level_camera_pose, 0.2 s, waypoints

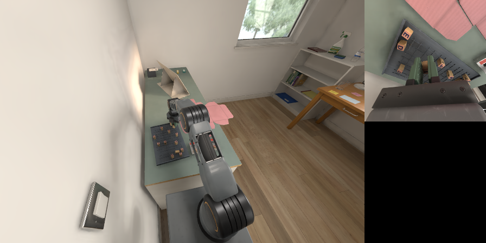R -56 667 624, 0 100 0, 89 1 -46, 14. Base. Head -11 46. Camera 746, 0 72 70, 100 0 0
R486667406500600500589501454014 B500500500 E500500

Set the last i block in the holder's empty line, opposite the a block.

R499666401500600500581501441009
